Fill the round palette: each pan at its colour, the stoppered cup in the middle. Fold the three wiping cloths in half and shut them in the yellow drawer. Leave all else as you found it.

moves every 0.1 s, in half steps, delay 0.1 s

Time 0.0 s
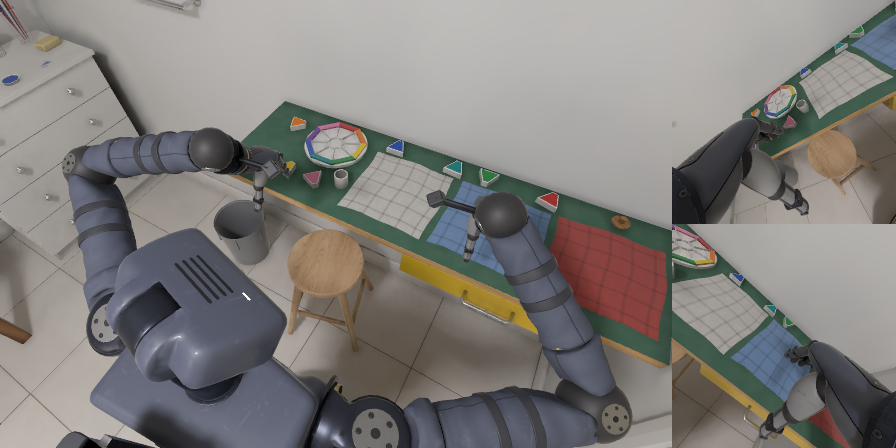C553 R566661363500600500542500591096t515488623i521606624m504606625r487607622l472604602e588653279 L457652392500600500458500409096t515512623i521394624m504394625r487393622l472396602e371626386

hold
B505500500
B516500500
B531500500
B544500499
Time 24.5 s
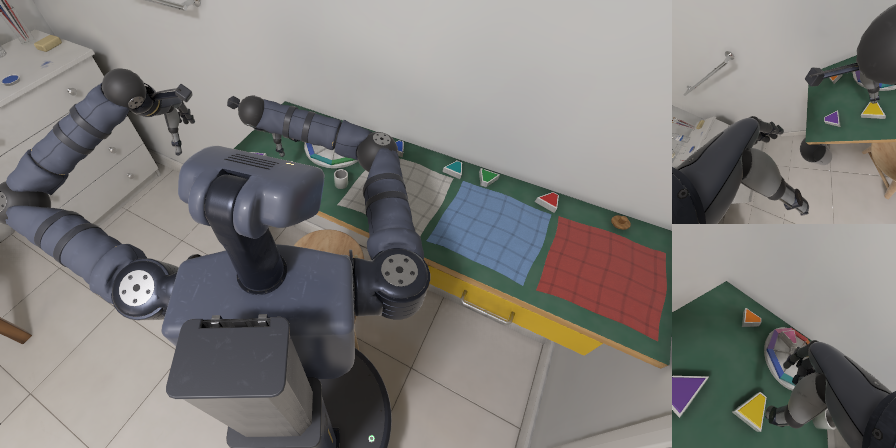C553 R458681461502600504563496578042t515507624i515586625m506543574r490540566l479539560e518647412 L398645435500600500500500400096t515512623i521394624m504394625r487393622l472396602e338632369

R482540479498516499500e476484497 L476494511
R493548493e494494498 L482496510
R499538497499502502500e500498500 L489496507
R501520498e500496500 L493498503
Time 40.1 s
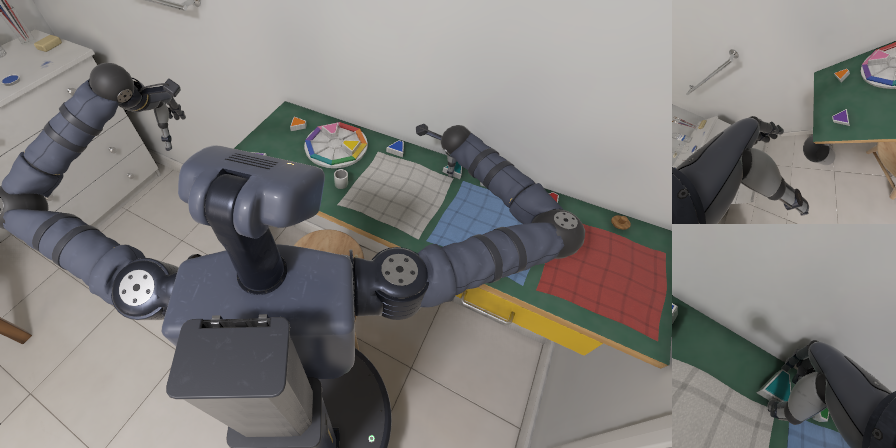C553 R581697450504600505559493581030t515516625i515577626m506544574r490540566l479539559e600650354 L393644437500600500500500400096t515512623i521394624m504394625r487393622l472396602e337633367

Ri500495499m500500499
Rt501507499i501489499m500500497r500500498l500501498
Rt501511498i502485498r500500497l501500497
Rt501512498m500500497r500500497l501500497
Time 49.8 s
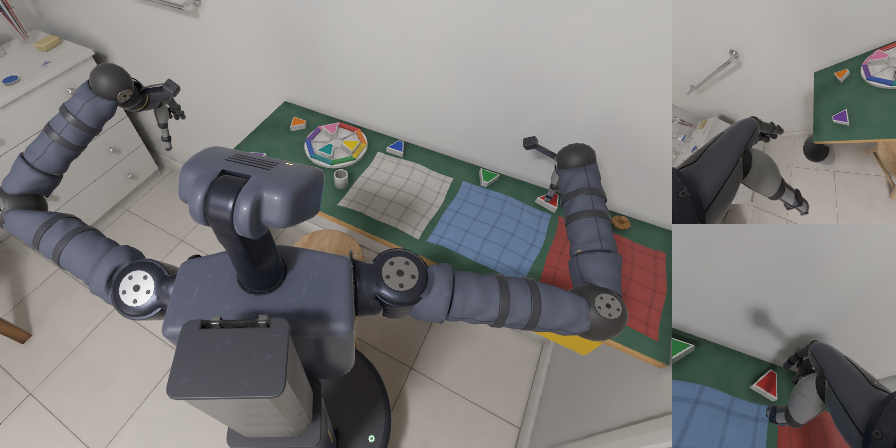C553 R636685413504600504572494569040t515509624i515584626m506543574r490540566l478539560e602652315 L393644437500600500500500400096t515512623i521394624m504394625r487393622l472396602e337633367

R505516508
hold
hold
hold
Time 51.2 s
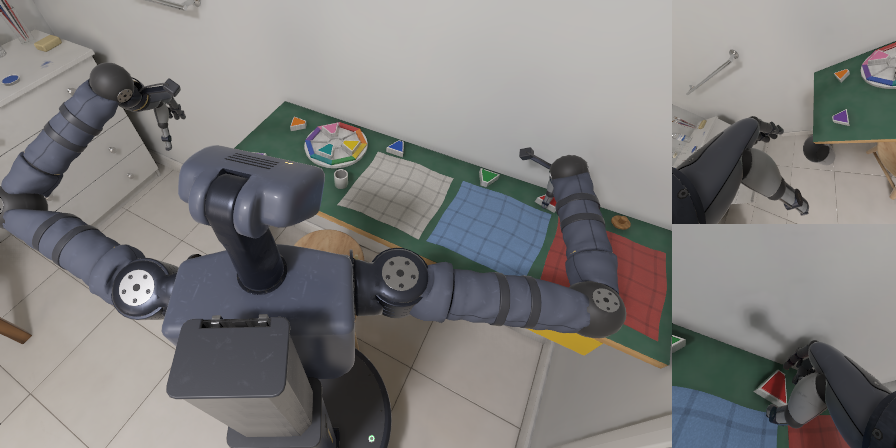C553 R638693415506600505572492568040t515509624i515584626m506543574r490540566l478539560e603652316 L393644437500600500500500400096t515512623i521394624m504394625r487393622l472396602e337633367

R501510503
R502510501
R502510501501500498500
R502508501
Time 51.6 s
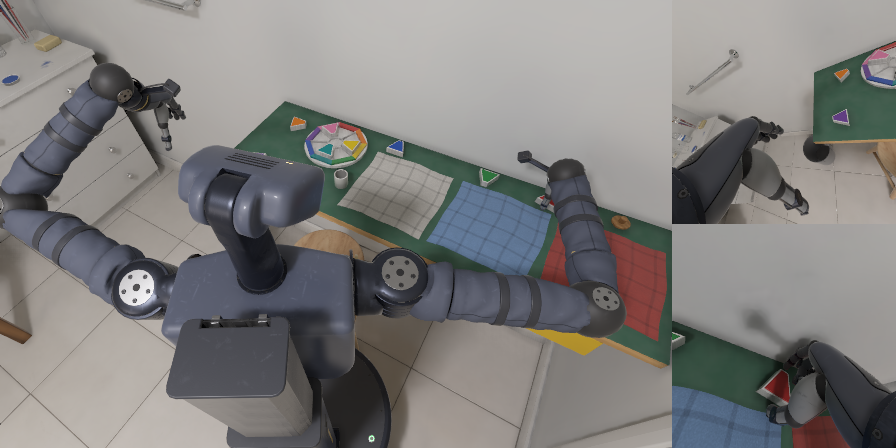C553 R638696416506600506572491568040t515509624i515584626m506543574r490540566l478539560e603652316 L393644437500600500500500400096t515512623i521394624m504394625r487393622l472396602e337633367

R499506502
R500502500
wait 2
Rt500505500i500496500
hold
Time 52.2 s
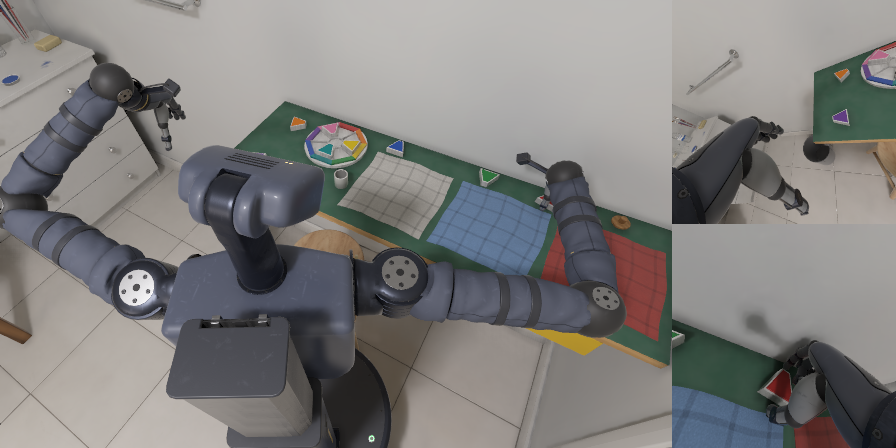C553 R638697416507600506572490568040t515509624i515584626m506543574r490540566l478539560e603652316 L393644437500600500500500400096t515512623i521394624m504394625r487393622l472396602e337633367

Rt500505500i500495500
Rt500504500i500495500
Rt500503500i500495500
Rt500503500i500498500
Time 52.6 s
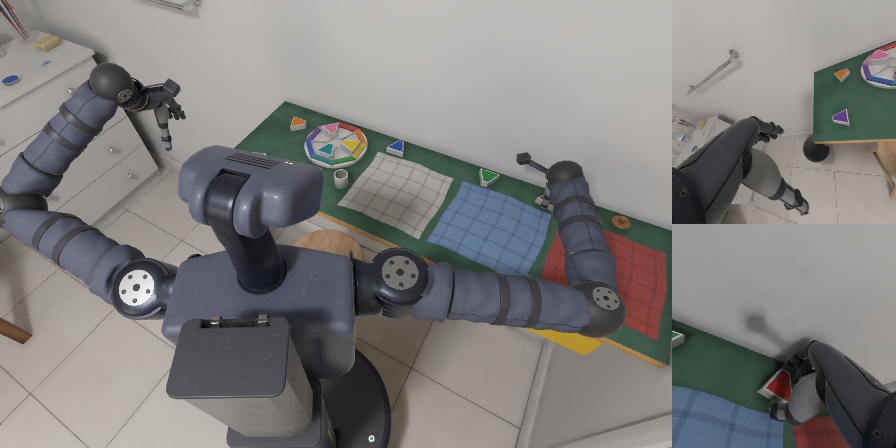C553 R638697416507600506572490568032t515514624i515580626m506543574r490540566l478539560e603652316 L393644437500600500500500400096t515512623i521394624m504394625r487393622l472396602e337633367

Rt500504500i500501500
Rt501501500i501497499
Rt501505500i501491499m500500499r500500499l500501499
Rt501510499i501486498m500500497r500500497l501500497
Rt501512498i501487498l501501497
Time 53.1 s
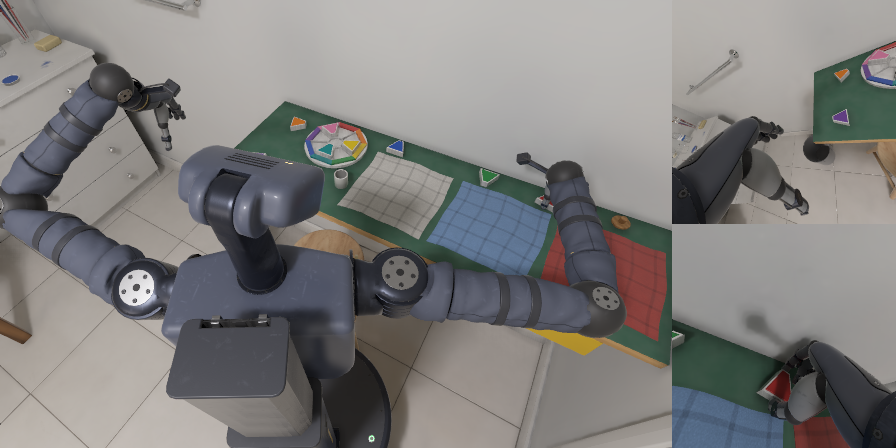C553 R638697416507600506572490568028t515517624i515577625m506543574r490540565l478539559e603652316 L393644437500600500500500400096t515512623i521394624m504394625r487393622l472396602e337633367

Rt501514498i502486498m500500497r500500497
Rm500500497r500500497l501500498
Rm500500497l500500498
Ri501487498m500500497r499500497l500500498
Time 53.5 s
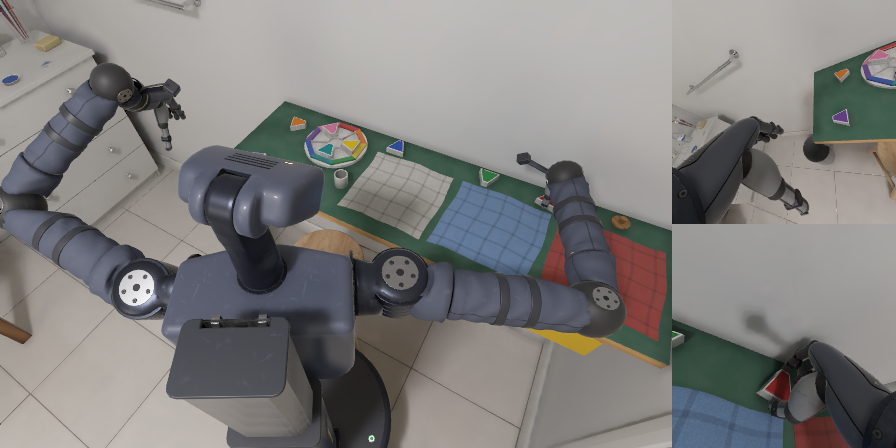C553 R638697416507600506572490568027t515517624i516575625m506543569r491540561l479539556e603652316 L393644437500600500500500400096t515512623i521394624m504394625r487393622l472396602e337633367

R498496499
R498480496m500500497r500501497l500501498
R495458492
R486432489
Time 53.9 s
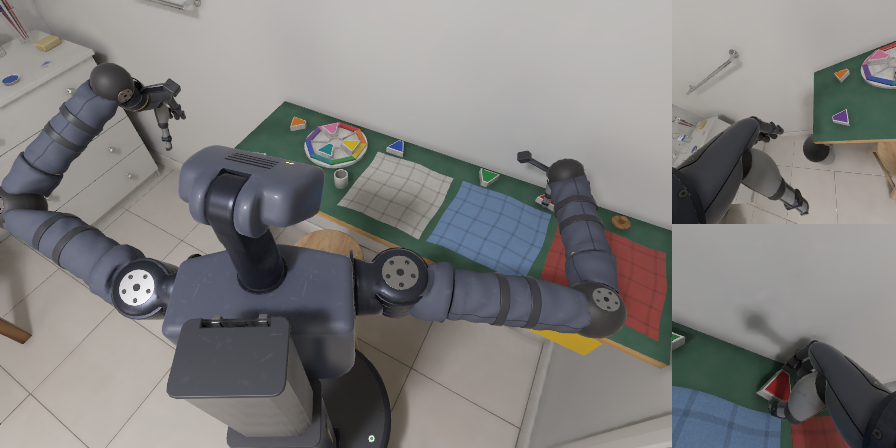C553 R638695416507600506572491568027t515517624i515575625m506543566r490541559l479540553e603652316 L393644437500600500500500400096t515512623i521394624m504394625r487393622l472396602e337633367

R471420489500494500500m500501498r499501499l500501498
R444436498500482500500
R421460509500470500500
R407482517500466500500m500501499r500501499e498510499
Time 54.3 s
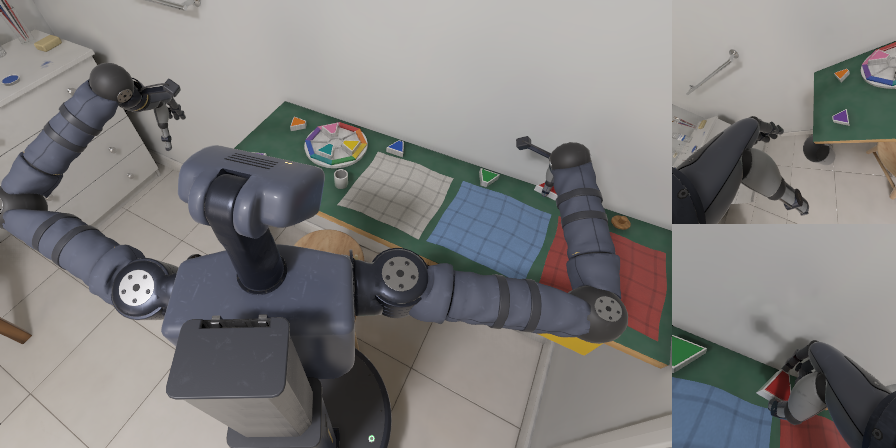C553 R629680414507599507566490575028t515517624i515575625m506544563r490542557l478541551e602652314 L393644437500600500500500400096t515512623i521394624m504394625r487393622l472396602e337633367

R403494519500464500500e500508500
R400498520499462502500e501502506
R400500520499462502500
R400498520500462500500
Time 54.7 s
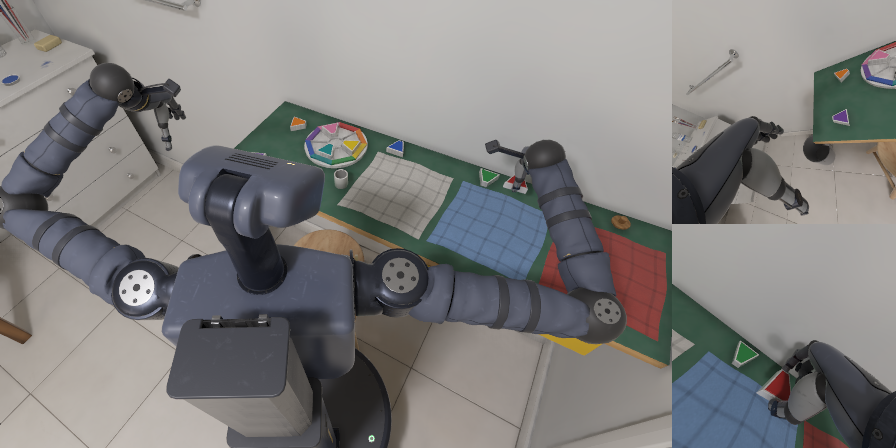C553 R608679418505600509543490590028t515517624i515575625m506545563r490543556l478542551e602653314 L393644437500600500500500400096t515512623i521394624m504394625r487393622l472396602e337633367

R400498520500462500500
R400498520501462503500
R402500521501462503500
R402500521500462500500
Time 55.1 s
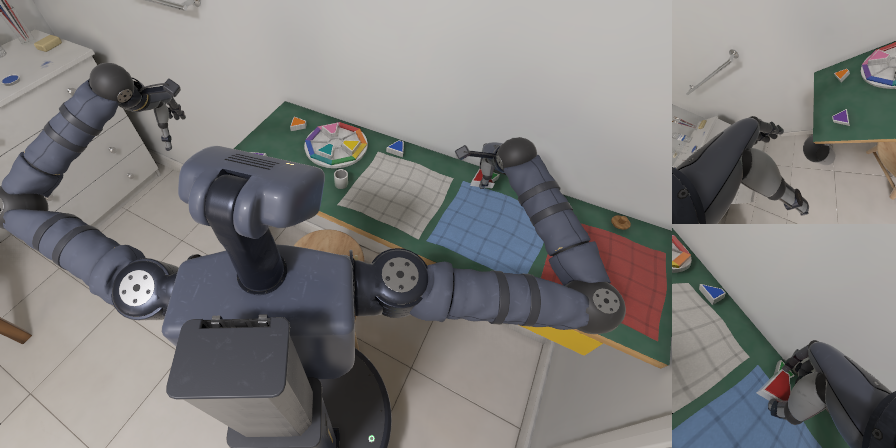C553 R586679423502600510516490598028t515517624i515575625m506545563r490543556l478542551e603652318 L393644437500600500500500400096t515512623i521394624m504394625r487393622l472396602e337633367

R400498520500464500500
R400498520499464502500
R400500520499462502500
R402498521500462500500
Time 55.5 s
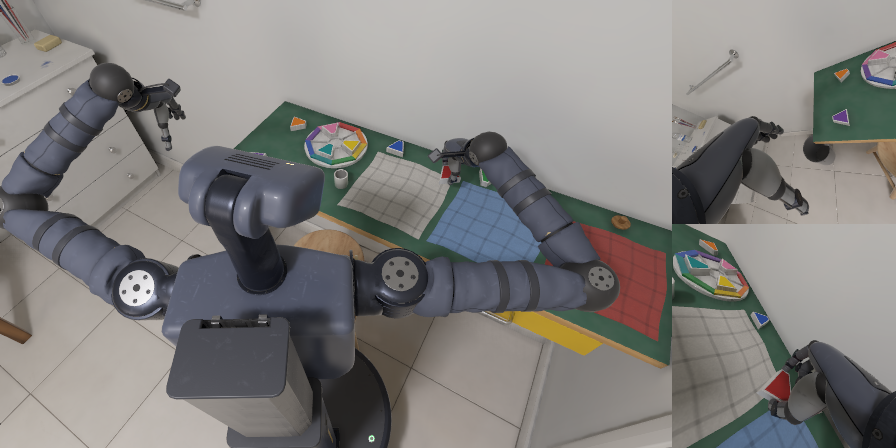C553 R567678426500600509492491599028t515517624i515575625m506545563r490543556l478542551e604650327 L393644437500600500500500400096t515512623i521394624m504394625r487393622l472396602e337633367

R402498521502462501500
R400498520502464501500
R400500520499464502500e488484571
R402498521500462500500e483478575
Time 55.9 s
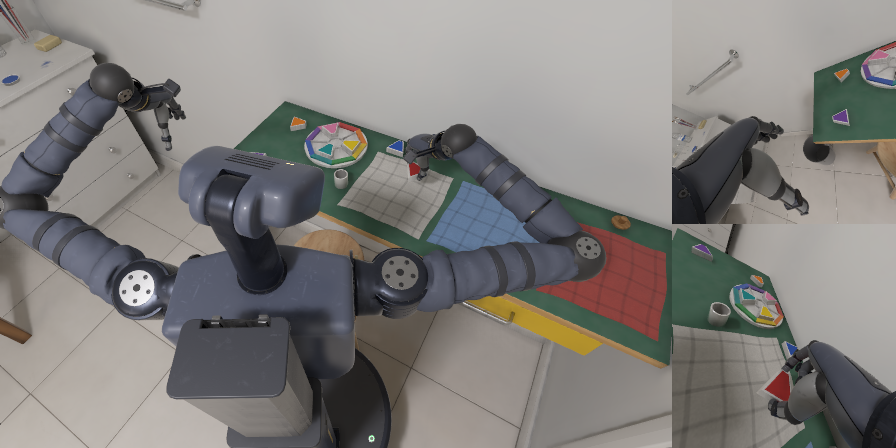C553 R546678431497600509465490593028t515517624i515575625m506545563r490543556l478542551e603648341 L393644437500600500500500400096t515512623i521394624m504394625r487393622l472396602e337633367

R402498521500462500500e479482579
R400498520500464500500
R400498520501464503500
R400498520501462503500
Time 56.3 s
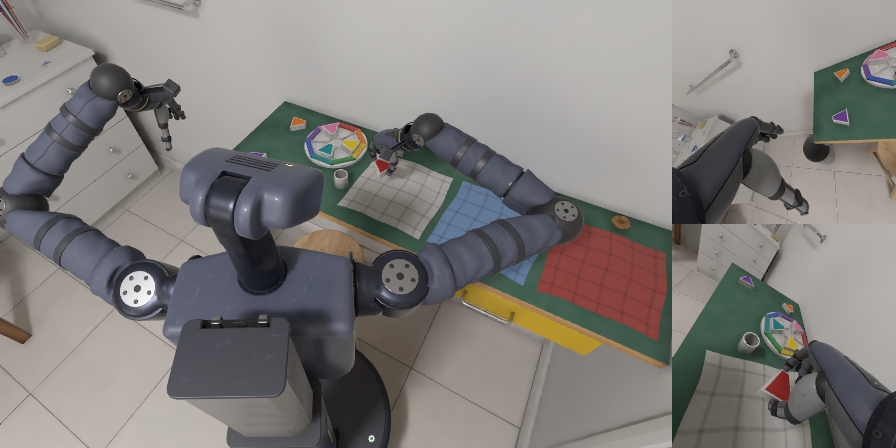C553 R521678436495600507438491578028t515517624i515575625m506545563r490543556l478542551e598644358 L393644437500600500500500400096t515512623i521394624m504394625r487393622l472396602e337633367

R402498521500462500500
R402498521500464500500
R400500520502464501500
R400498520502462501500e440494576
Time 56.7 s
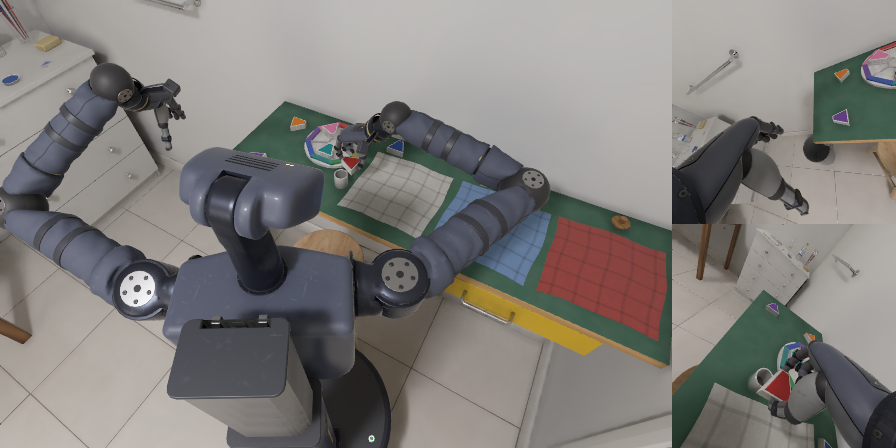C553 R499678440493600505419491557028t515517624i515575625m506545563r490543556l478542551e589643376 L393644437500600500500500400096t515512623i521394624m504394625r487393622l472396602e337633368

R402498521500462500500e431492575
R402498521500464500500
R403506519502464501500
R410522519501468503500
